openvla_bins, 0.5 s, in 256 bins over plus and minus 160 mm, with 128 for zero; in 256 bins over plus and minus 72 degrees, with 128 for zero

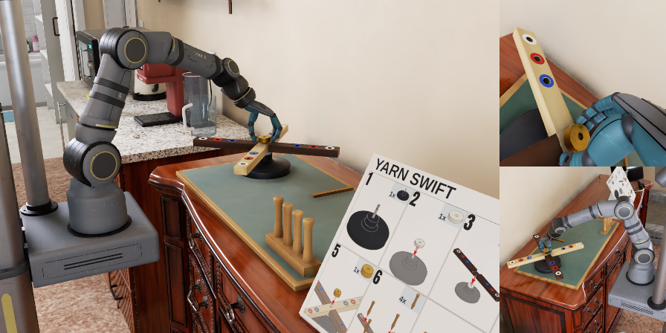R 38 -82 1609, 1 94 33, 99 -6 14, 40, tips 13 13 104, 18 66 105, 3 66 105. Base. Camera 565, -2 -94 -33

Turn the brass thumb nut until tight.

127 128 128 126 44 98 128 128 128 128 128 128 128 128 128 128 128 128 128
